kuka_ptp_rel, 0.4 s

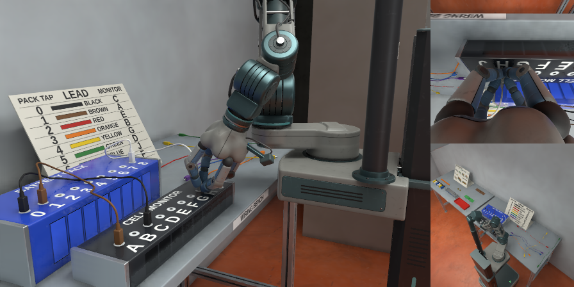R joints -24 -88 9 136 36 42 43, 280 319 76, 48 -3 -88, 62 72 31, 5, tips 0 -6 156, 10 0 157, 0 18 155, -17 0 155. Torso joints 594. Base. Camera -119 1043 360, 45 -87 -23, -89 -46 -1

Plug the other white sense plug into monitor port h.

PTP_REL {A1 2.69, A2 2.79, A3 -1.31, A4 -1.40, A5 -5.53, A6 0.31, A7 -2.82}
GRIP(0.0)
